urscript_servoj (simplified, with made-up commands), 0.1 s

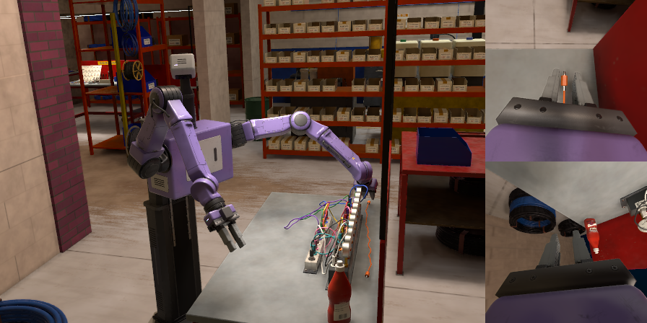R joints 153 -2 -7 120 -22 12 20, 574 -291 187, 68 -6 -73, 9 100 0, 27. L joints 109 45 17 61 -65 -73 -41, 507 653 42, -16 62 -77, 97 24 0, 27. Torso joints 677. Base. Camera 1528 -1254 859, -66 70 -29, 73 68 -5
right: servoj([2.6755, -0.0356, -0.1140, 2.0982, -0.3888, 0.2072, 0.3414])
right: rq_move(181)
left: servoj([1.8968, 0.7930, 0.2882, 1.0722, -1.1431, -1.2743, -0.7193])
left: rq_move(181)
set_torso([0.677])
set_base([0.000, 0.000, 0.0000])

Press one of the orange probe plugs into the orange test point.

left: servoj([1.7628, 0.7368, 0.3358, 0.9034, -0.9973, -1.3443, -0.6845])
set_base([0.000, 0.000, -0.0002])
